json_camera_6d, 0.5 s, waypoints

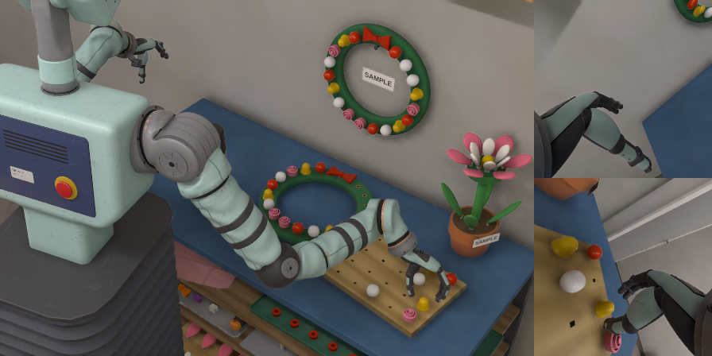R 346 253 1715, 1 94 34, 96 9 -28, 45, tips 13 10 105, 20 68 105, 6 68 105. L -293 -286 2027, 14 62 77, -53 71 -47, 81, tips 13 10 103, 18 -89 104, 3 -90 105. Base. Camera 2021, 0 -78 -63
{"right": {"position": [0.346, 0.253, 1.715], "rotation": [0.292, -0.325, 0.900, 0.956, 0.087, -0.279], "gripper": 0.045, "thumb": [0.013, 0.010, 0.105], "index": [0.020, 0.068, 0.105], "middle": [0.006, 0.068, 0.105]}, "left": {"position": [-0.293, -0.286, 2.027], "rotation": [0.839, 0.341, -0.425, -0.526, 0.710, -0.468], "gripper": 0.081, "thumb": [0.013, 0.010, 0.103], "index": [0.018, -0.089, 0.104], "middle": [0.003, -0.090, 0.105]}, "base": [0.000, 0.000, 0.000]}

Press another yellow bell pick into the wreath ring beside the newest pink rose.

{"right": {"position": [0.346, 0.269, 1.729], "rotation": [0.292, -0.325, 0.900, 0.956, 0.087, -0.279], "gripper": 0.027, "thumb": [0.013, 0.019, 0.105], "index": [0.020, 0.058, 0.105], "middle": [0.006, 0.058, 0.105]}, "left": {"position": [-0.293, -0.285, 2.027], "rotation": [0.839, 0.340, -0.425, -0.525, 0.710, -0.468], "gripper": 0.081, "thumb": [0.013, 0.010, 0.103], "index": [0.018, -0.089, 0.104], "middle": [0.003, -0.090, 0.105]}, "base": [0.000, 0.000, 0.000]}
